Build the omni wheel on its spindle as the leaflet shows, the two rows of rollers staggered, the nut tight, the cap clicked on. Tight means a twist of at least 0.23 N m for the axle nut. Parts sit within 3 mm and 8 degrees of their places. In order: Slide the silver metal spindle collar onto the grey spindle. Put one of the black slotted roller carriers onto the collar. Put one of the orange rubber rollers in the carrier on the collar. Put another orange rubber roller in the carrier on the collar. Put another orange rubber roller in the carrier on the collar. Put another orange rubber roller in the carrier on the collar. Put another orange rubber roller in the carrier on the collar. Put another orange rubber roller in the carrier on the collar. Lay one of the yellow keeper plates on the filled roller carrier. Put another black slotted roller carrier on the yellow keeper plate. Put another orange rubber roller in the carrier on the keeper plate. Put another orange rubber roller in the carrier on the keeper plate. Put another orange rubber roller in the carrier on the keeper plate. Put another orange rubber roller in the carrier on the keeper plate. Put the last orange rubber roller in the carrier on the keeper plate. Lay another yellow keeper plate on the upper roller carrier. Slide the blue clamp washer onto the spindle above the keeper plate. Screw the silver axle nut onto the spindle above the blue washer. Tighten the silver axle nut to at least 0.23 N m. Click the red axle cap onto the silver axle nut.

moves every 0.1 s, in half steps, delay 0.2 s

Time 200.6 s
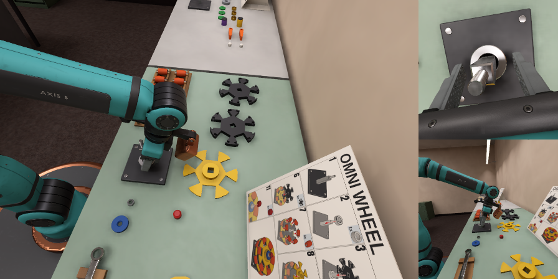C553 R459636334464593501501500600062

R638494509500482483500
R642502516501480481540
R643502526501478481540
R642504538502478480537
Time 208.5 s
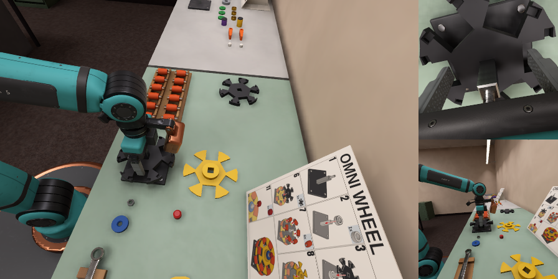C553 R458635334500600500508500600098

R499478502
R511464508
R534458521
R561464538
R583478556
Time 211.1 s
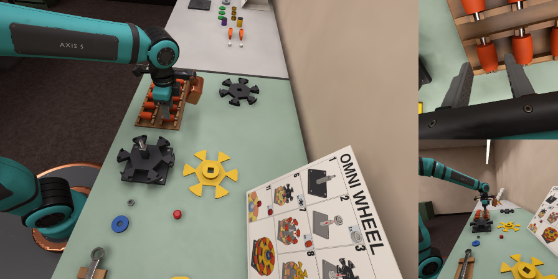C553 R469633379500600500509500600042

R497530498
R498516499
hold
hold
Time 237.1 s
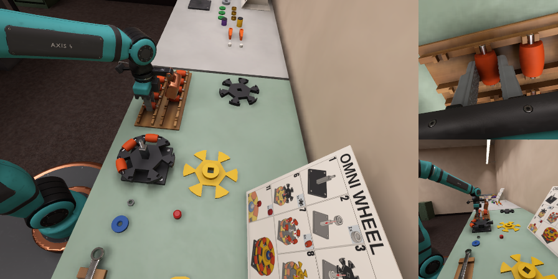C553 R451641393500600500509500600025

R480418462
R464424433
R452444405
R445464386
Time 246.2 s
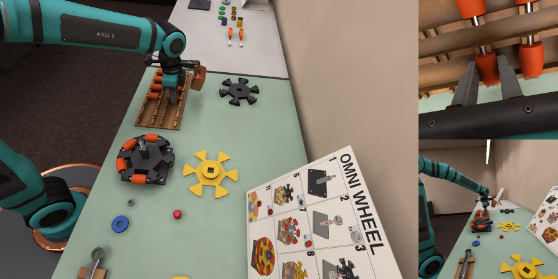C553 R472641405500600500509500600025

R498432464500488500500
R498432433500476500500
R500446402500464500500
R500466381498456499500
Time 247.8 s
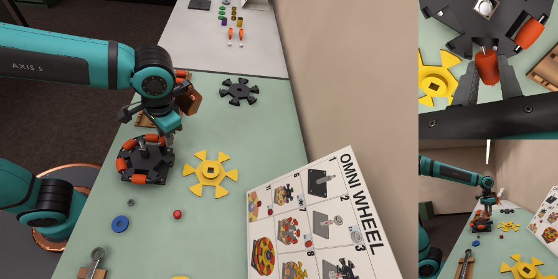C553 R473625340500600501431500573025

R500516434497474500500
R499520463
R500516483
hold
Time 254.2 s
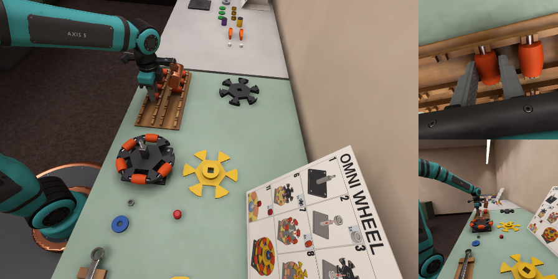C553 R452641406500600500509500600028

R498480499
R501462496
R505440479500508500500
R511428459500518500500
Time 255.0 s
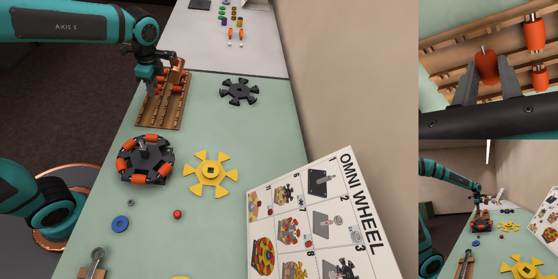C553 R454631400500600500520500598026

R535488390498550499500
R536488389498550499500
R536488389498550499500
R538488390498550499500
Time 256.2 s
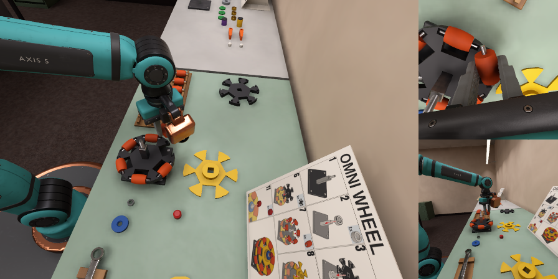C553 R472625349500600501585500552026

R505518479
R501512491
hold
hold
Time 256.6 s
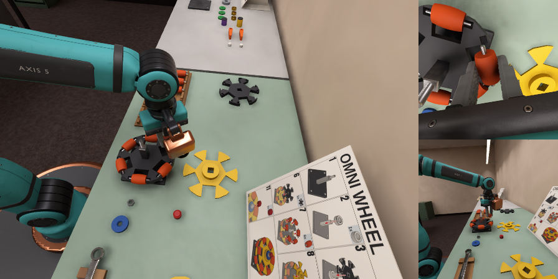C553 R474628342500600500590500543026

hold
hold
R498508499
R497520500
R497528500
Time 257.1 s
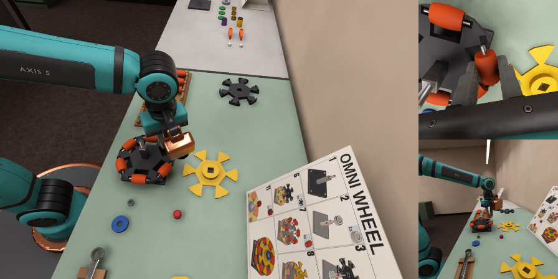C553 R474628342500600500591500543026

R497528500
R498526499
R498524499
R498522499
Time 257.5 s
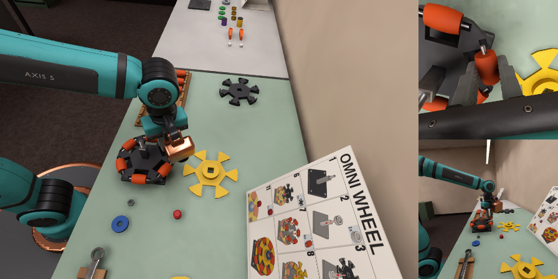C553 R474633342500600500591500543026

R498518499
hold
hold
R497500500
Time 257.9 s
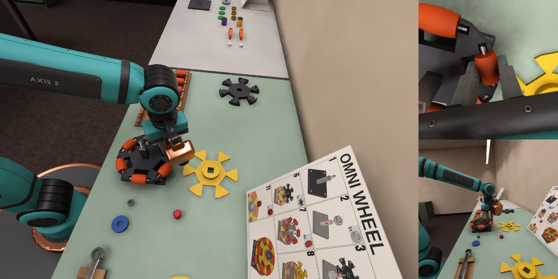C553 R474637342500600500590500543026

hold
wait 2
R500498500500500500515
R500498500500500500508
R498496499
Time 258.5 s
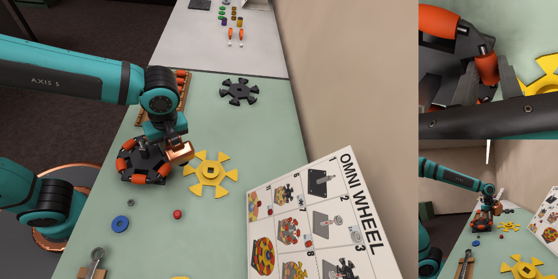C553 R474637342500600500591500543026

R496482499
R501464498500498500500
R516444491500492500500
R536436484500486500500
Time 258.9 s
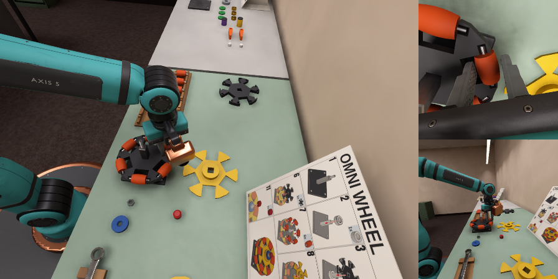C553 R474637342500600500591500543034

R571452469500474500500
R599478457500464500536
R620500447500456500500
R624514445498454499500
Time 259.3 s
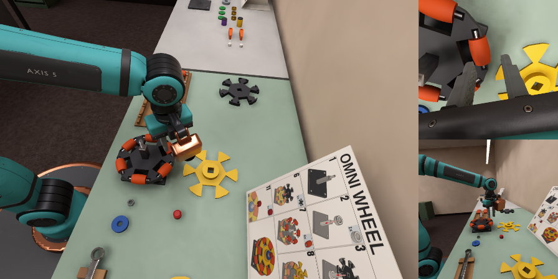C553 R479628340500600500587500549034

R610530450498458499500
R589544460498464499500
R558550472
R530544485500488497500
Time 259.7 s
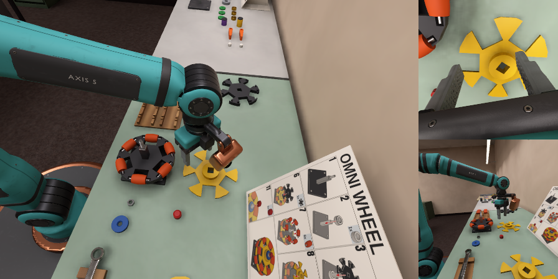C553 R498629332500600500573500568070

R512528494
hold
R500504500
hold
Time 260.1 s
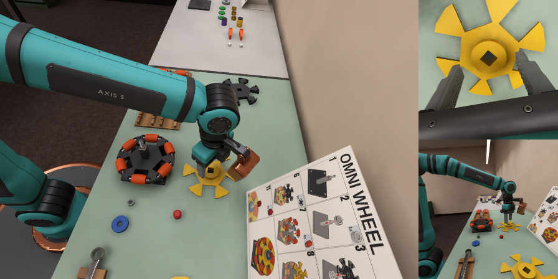C553 R506637328500600500566500575070

hold
hold
R498512499
R498526499
R498536499
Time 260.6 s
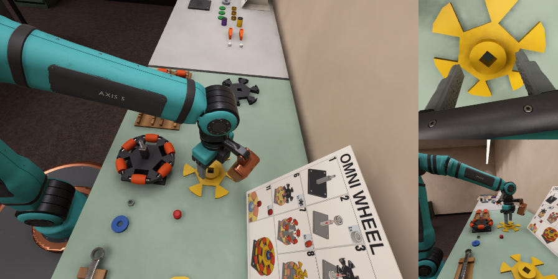C553 R506637328500600500566500575070

R498534499
R498522499
hold
hold
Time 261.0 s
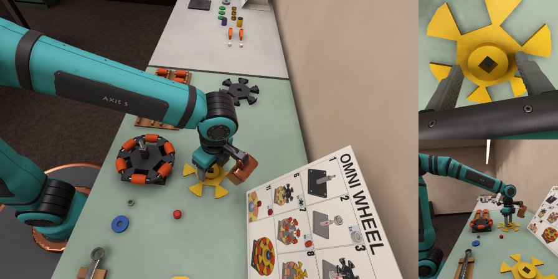C553 R506642328500600500566500575070

R497500500
R497498500502500501460
R497498500502500501460
R498498499500500500460
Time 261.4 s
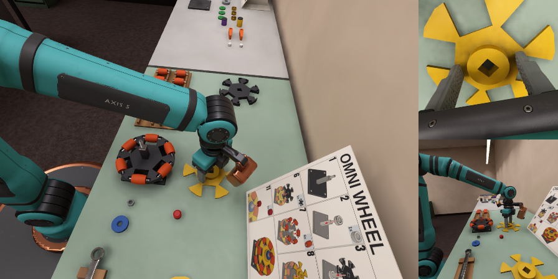C553 R506644328501600500566500575070

R498498499500498500490
R498490499500500500490
R499472502500500500490
R497444500
R492414501
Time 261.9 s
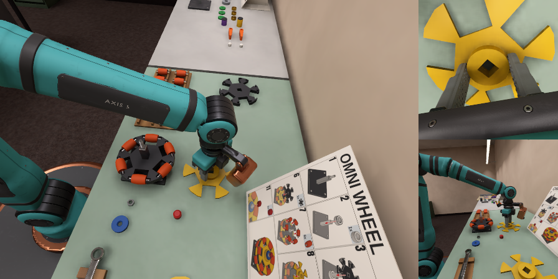C553 R506644328500600500566500576051

R482388502
R466372503
R444370507
R418382509
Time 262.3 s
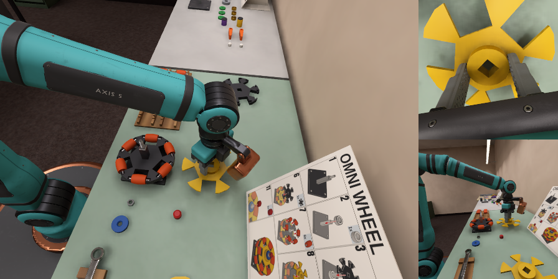C553 R505633328500600500566500575051

R396402513
R376428513
R364450517
R356464517
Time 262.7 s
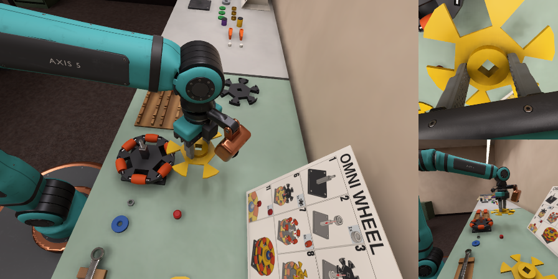C553 R494614330501600500566500575051

R359476516
R368484515
R393496513
R427512510
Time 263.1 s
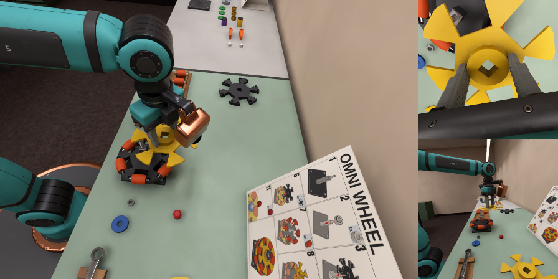C553 R472607332501600500566500575051

R459518506
hold
hold
hold
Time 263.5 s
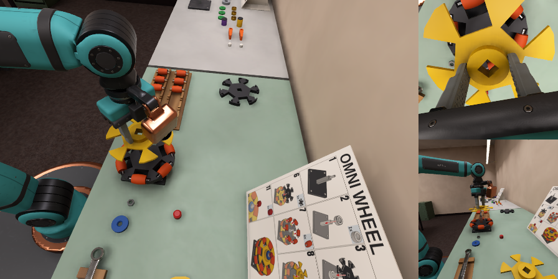C553 R459608334500600500566500575051

hold
hold
R498514499500498500500
R497528500
R497548500
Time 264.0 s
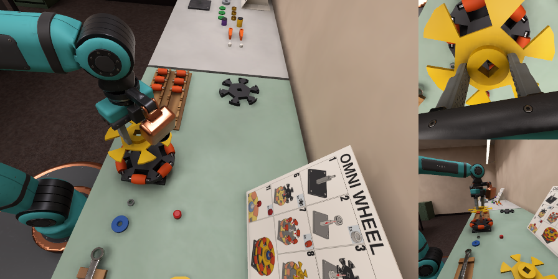C553 R458609334500600500566500575051

R499556502
R498554499
R498544499
R497538500
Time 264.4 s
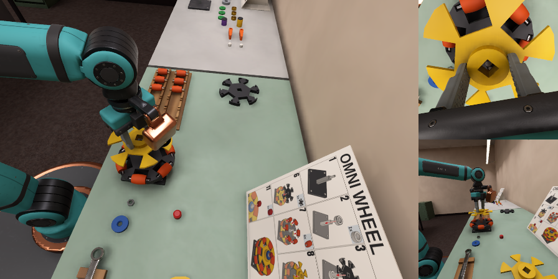C553 R458615334500600500565500576051

R497538500
R498548499
R498556499
R498550499
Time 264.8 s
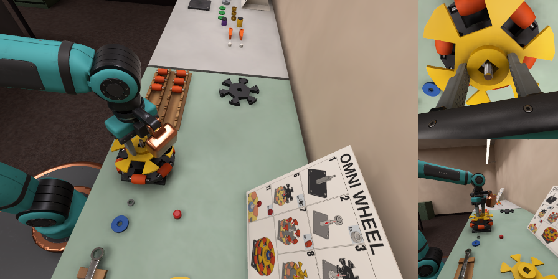C553 R458623334500600500565500576051

R498540499
R498522499
hold
hold
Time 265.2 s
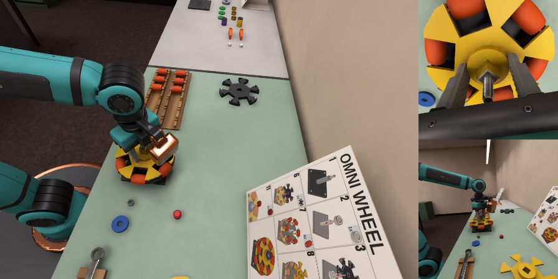C553 R458631334500600500565500576051

hold
hold
R498500499500500500515
R498500499500500500513
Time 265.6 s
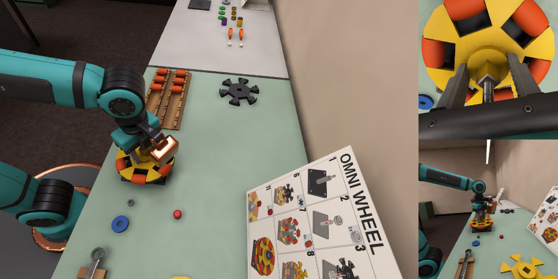C553 R458632334500600500565500576051

hold
hold
R497488500
R497472500
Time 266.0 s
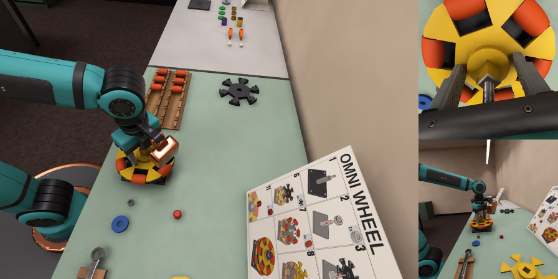C553 R458633334500600500565500576064

R500446503
R504416505
R513392516
R526380533
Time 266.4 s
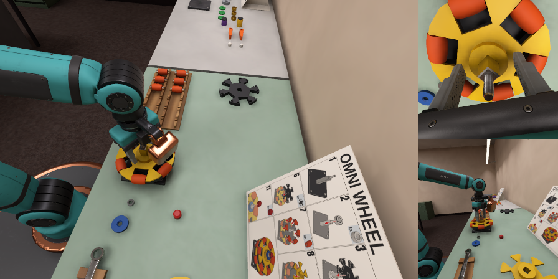C553 R458628334500600500565500576064

R545392554500502500500
R565418577500504500500
R580452595500504500540
R589486606500504500500
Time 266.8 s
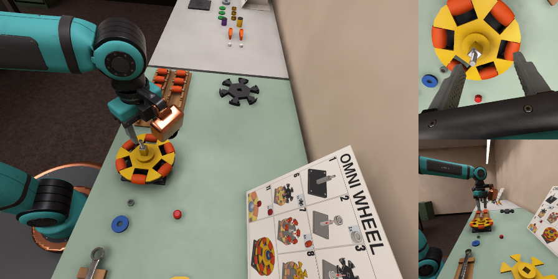C553 R463610340500600500565500576064

R591512610502504501500
R593528611502506501500
R592536609
R592540609501506498500
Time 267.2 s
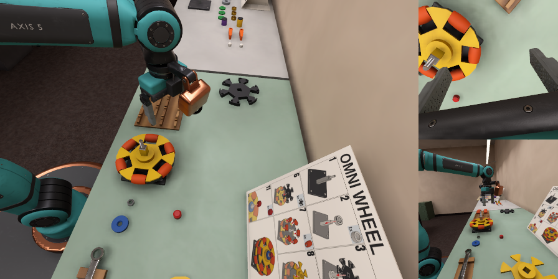C553 R477608356500600500567500574104

R592542609
R592542609501506498500
R592540609
R592540609502506501500
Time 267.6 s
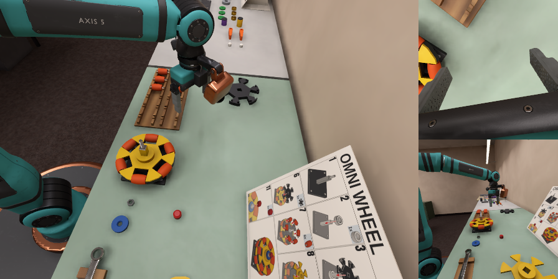C553 R492614373500600499569500572104

R591540607
R591542607501504498500
R592542606501504498500
R591540607501506498500
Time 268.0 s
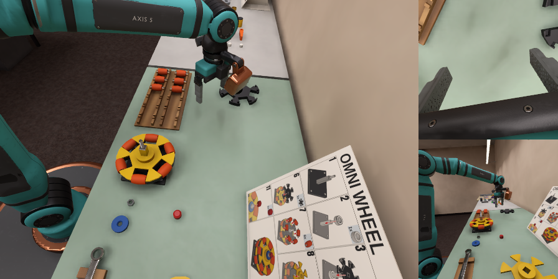C553 R507621391499600499571501570104

R592540606
R592540606501506498500
R587542600
R577544588501504498500
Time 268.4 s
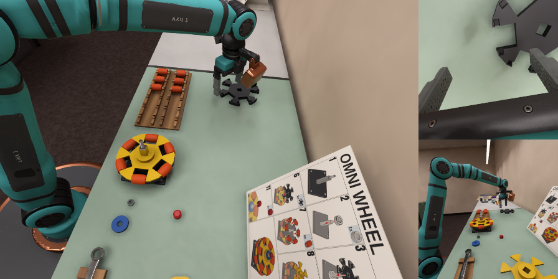C553 R523627408500600499573501568104

R558546567
R536544542
R517534521
hold
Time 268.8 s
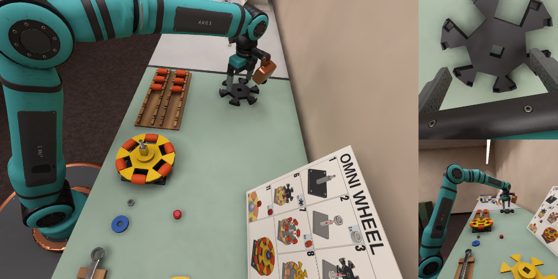C553 R535635422500600499574501567104

hold
hold
hold
hold
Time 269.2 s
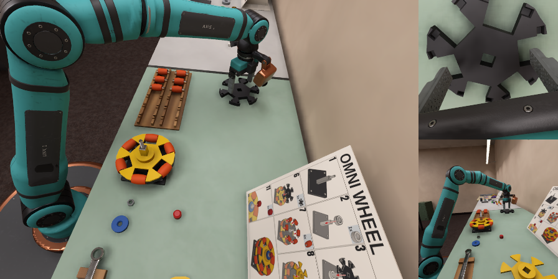C553 R536639424500600500574500567104

R498512496
R499524494502502501500
R499534494
R500532497
R498520499500500500500
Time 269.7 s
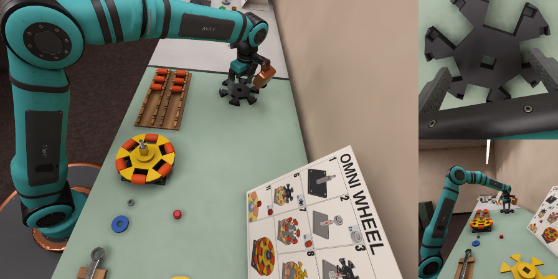C553 R536641424500600500575500566104

hold
hold
hold
R498498499500500500460
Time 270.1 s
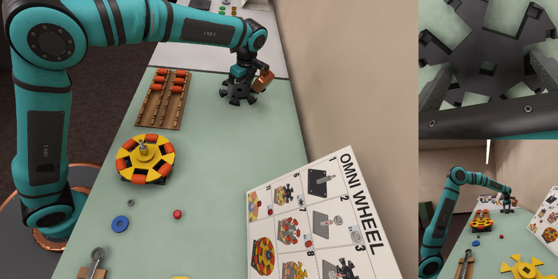C553 R536645423500600500575500566104

R498498499500500500460
R498496499500500500460
R500496497500500500490
R498488496500500500490
R498470496500500500490
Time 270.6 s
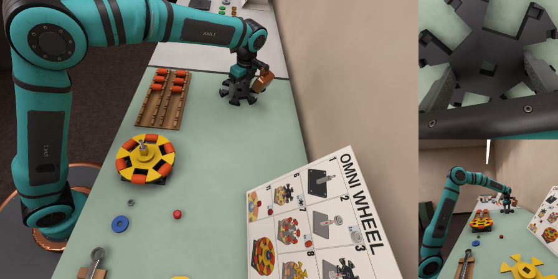C553 R536645424500600500575500566086

R493444493501498498500
R484414484501494498500
R468400465501486498500
R449400440500476500500
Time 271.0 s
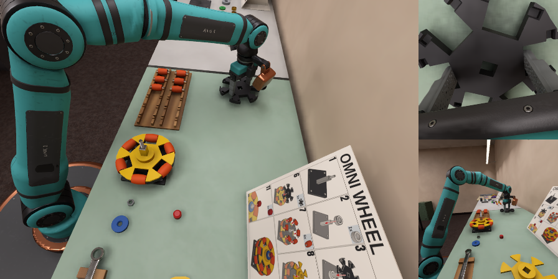C553 R536640423500600500575500567086

R428418418500466500500
R413440400500460500500
R405458392500456500500
R403466388500456500500
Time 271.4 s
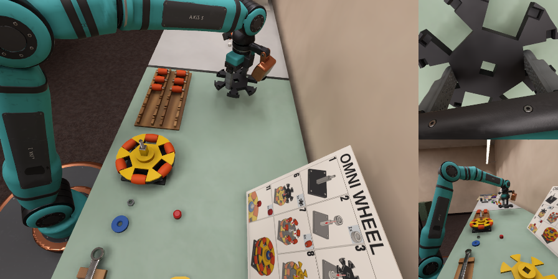C553 R528626414500600500565500576086

R403468388499456502500
R401468390499454502500
R401470387498454499500
R401470387500454500500
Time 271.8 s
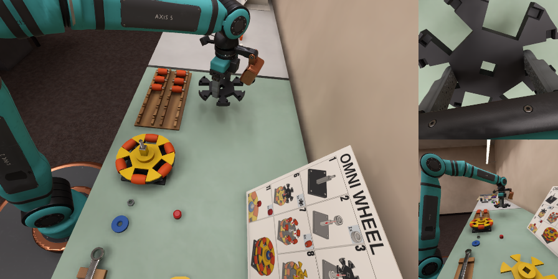C553 R513621396500600501544499590086

R401470387500456500500
R401470387500456500500
R401470390498454499500
R400470388498454499500
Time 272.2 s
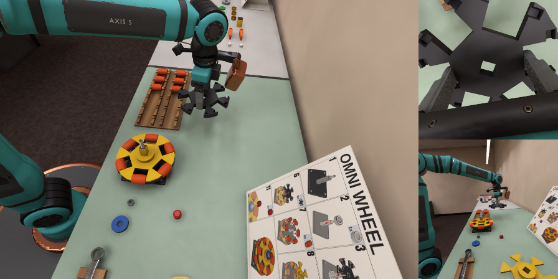C553 R497617378500600501520499598086

R400470388499454502500
R401470387499456502500
R403470388499456502500
R403470388500454500500
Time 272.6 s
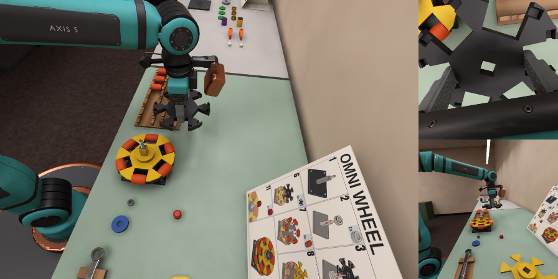C553 R481613361500600501494499600086

R405472392500456500500
R411476401498460499500
R427488420497468500500
R452506447497478500500
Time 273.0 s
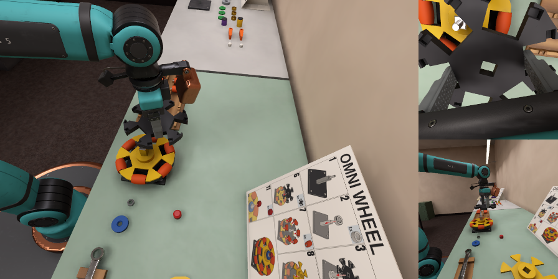C553 R466608343500600501470499595086

R473516469499488502500
hold
hold
hold
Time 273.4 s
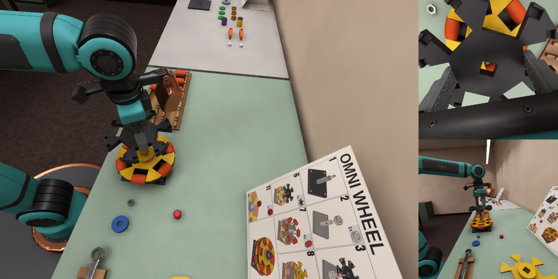C553 R458609334500600500458500591086

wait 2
R497512500
R497530500500498500500
R497550500
R497558500
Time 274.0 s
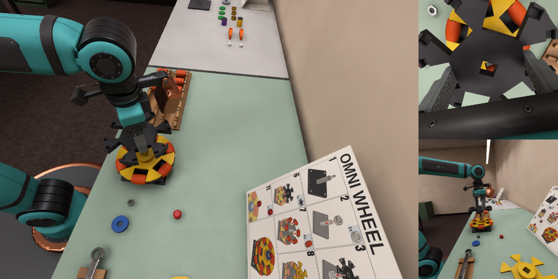C553 R458610334500600500458500591086

R497554500
R497542500
R497540500
R499540502
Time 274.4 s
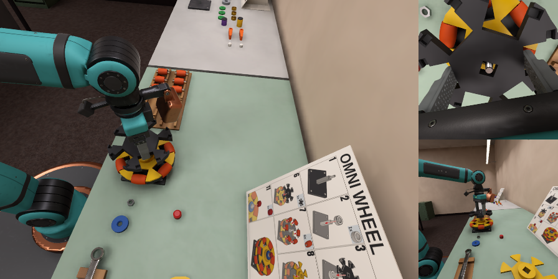C553 R458619334499600500457500590086

R498540499
R498534499
R498520499
hold
